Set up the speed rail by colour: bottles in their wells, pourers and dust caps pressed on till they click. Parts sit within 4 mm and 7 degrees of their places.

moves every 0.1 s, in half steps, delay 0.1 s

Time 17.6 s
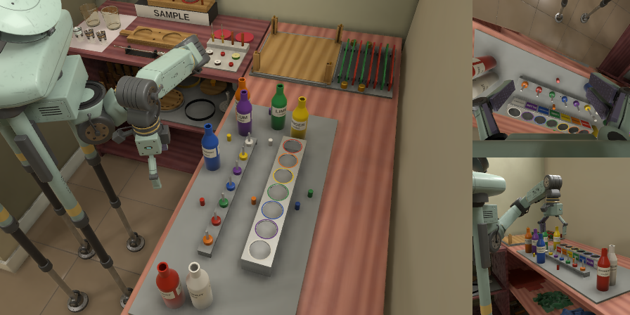C548 R439686410500600500492500600120e459656493

hold
R500494500
R500482500e500482500
R500472500e500470500
R500474500e500470500
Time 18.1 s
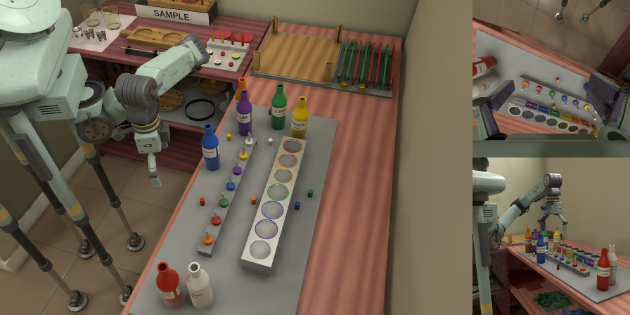C548 R439682410500600500492500600120e459652493

R500488500
hold
hold
hold
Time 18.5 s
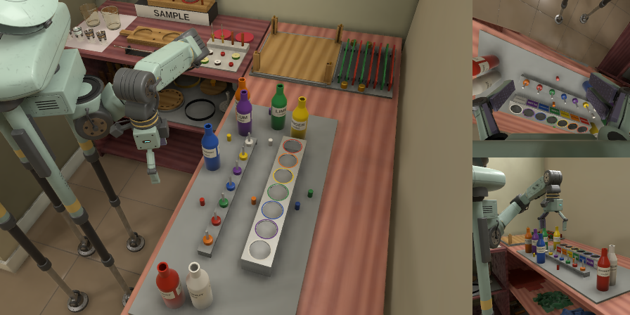C548 R439681410500600500492500600120e459650493

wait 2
B507497500
B520492500
B531488500
B533487500
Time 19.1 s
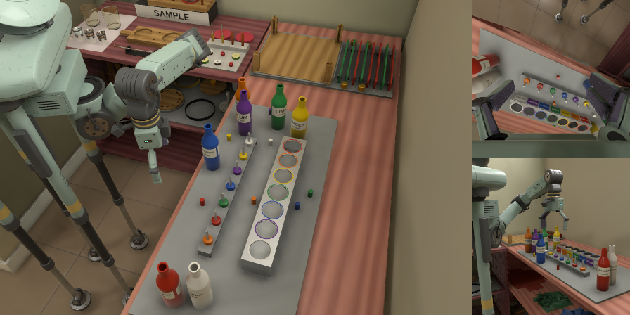C548 R444681409500600500492500600120e466650491

B525490500
hold
hold
hold
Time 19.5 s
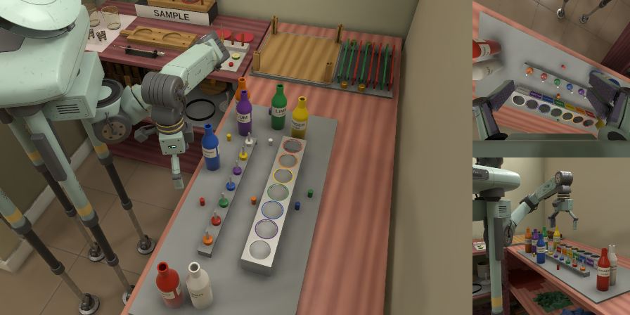C548 R454681406500600500492500600120e473650489

hold
hold
hold
hold
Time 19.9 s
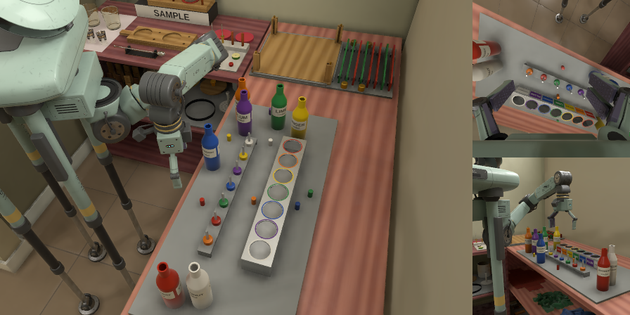C548 R453681406500600500492500600120e473650489

hold
R509502524500504500460
R516504552500510500460
R524506577500516500460e471514585
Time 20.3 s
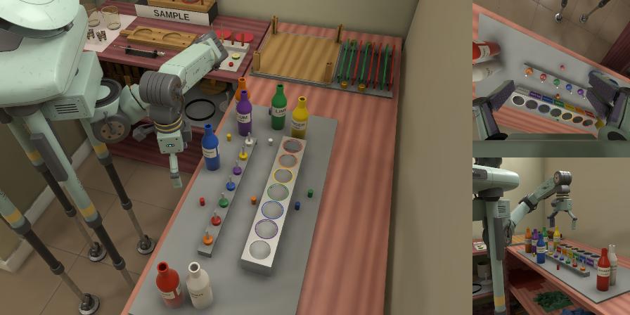C548 R455681411500600500496500600114e472653494

R531506595500520500460e445500610
R533506603500522500460e435506612
R533508607502524500460e425506606
R533512607502524500460e411500603
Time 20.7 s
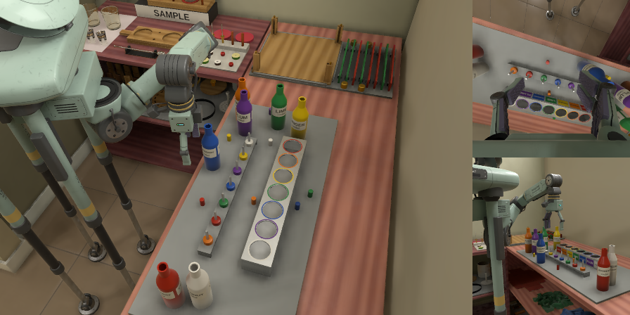C548 R461683430500600499510501599084e458655518

R533514605502522500463e403496593
R531516597502522500500e412506577
R527520585502522500500e422506558
R520520563502516500500e433496540
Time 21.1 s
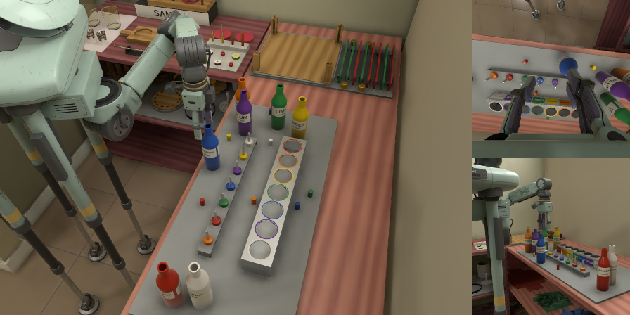C548 R467686452500600499527501596048e439656535

R513516542502510500500e451488524
R507510520e472490511
hold
hold
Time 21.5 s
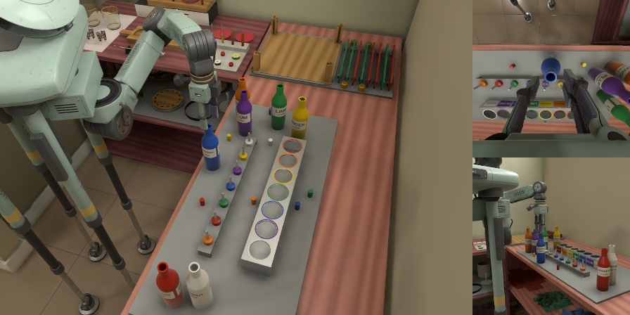C548 R470689460500600500533500594043e432655538

hold
hold
R500512498
R498526498
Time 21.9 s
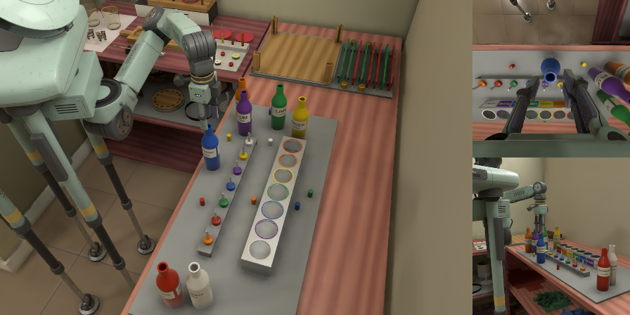C548 R470689460500600500533500594043e432655538

R498536498
R500536498
R500530500
R500522500
